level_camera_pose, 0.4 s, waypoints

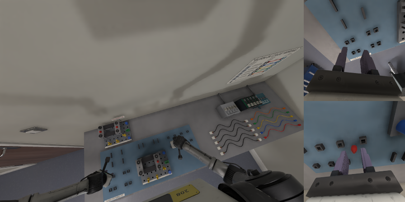R 197 944 44, 0 100 0, -96 0 -29, 32. L -293 826 -157, 0 100 0, 94 0 -33, 36. Base. Camera 1011, 0 90 43, 100 0 0
R549736261500600500404500471032 L427706211500600500594500467036 B500500500

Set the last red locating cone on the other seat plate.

R549744261500600500404500471032 L427706211500600500594500466036
